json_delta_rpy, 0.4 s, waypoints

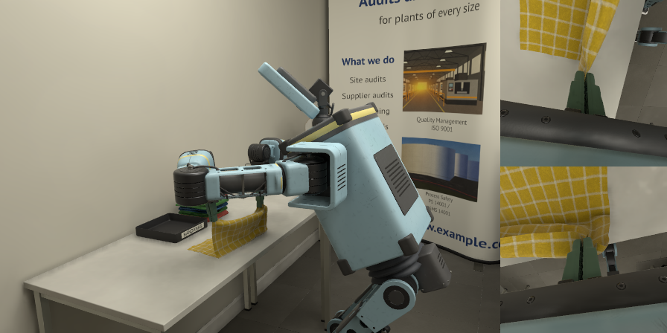R 417 -78 130, -1 7 -100, -5 -100 -7, 2. L 461 184 146, -5 -13 -99, -99 14 3, 2. Base. Camera -406 1386 616, 50 -85 -19, -87 -50 -4

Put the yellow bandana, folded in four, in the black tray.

{"right": {"position": {"x": -12.7, "y": 1.9, "z": -10.0}, "rotation": {"roll": 0.3, "pitch": 0.4, "yaw": 0.0}, "grip": 0.03}, "left": {"position": {"x": 4.5, "y": 0.3, "z": -6.0}, "rotation": {"roll": 0.3, "pitch": 1.3, "yaw": 0.0}, "grip": 0.03}, "base": {"forward": -0.2, "left": 0.4, "turn_left": 0.0}}
